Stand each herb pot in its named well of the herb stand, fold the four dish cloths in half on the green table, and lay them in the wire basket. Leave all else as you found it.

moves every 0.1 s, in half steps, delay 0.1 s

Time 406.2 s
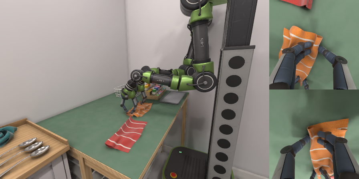C514 R507581473505600498590495457016t500482646i512516647m488514647e602528496 L489581434504600500402504517015t500518646i512486647m488486647e585529402

Rt500505500i500495500m500494500 Lt500493499i500506500m500506500
Rt500506500i500495500m500494500 Lt500493499i500506500m500506500
Rt500506500i500495500m500494500 Lt500494500i500505500m500505500
Rt500506500i500495500m500493499 Lt500494499i500506499m500506499
R500500500t500507499i500495500m500493499 Lt500499499i500507499m500507499
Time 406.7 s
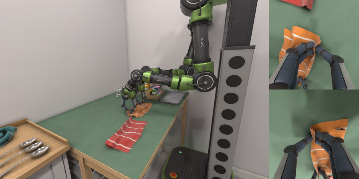C514 R507581473505600498590494458004t500488646i512510647m488508648e602528496 L489581434505600499402505517002t500511646i512492647m488492647e585529402

Rt500507499i500494500m500493499 Lt500499499
Rt500502499i500494500 L503502500i500506500m500503499
Ri500493499m500497499 Lt500493497i500503498m500505497
Rt500507497i500495498m500494497 Lt500486495i500507496m500510495
Rt500515494i500491495m500490495 Lt500481491i500512493m500515493
Rt500520491i500487493m500486493 Lt500480491m500516493
